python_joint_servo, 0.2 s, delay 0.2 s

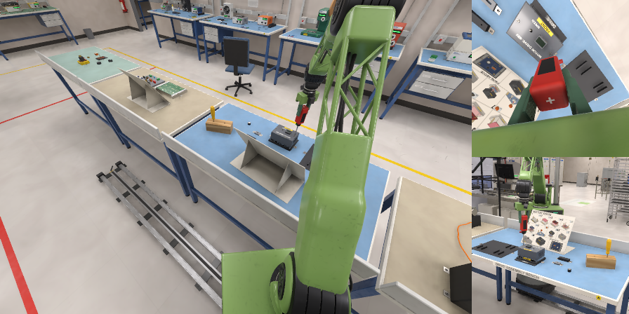R joints 18 43 92 0 45 145, 878 -267 252, 0 0 -100, 30 -95 0, 41. Torso joints 816. Base. Camera 18 189 852, 67 -5 -74, -8 -100 0
arm.servo_j([0.315, 0.748, 1.610, 0.003, 0.780, 2.523])
arm.gripper.move(0.041)
torso.move(0.816)
base.move(0.000, 0.000, 0.000)

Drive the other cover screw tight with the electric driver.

arm.servo_j([0.315, 0.756, 1.613, 0.002, 0.773, 2.528])
arm.gripper.move(0.032)
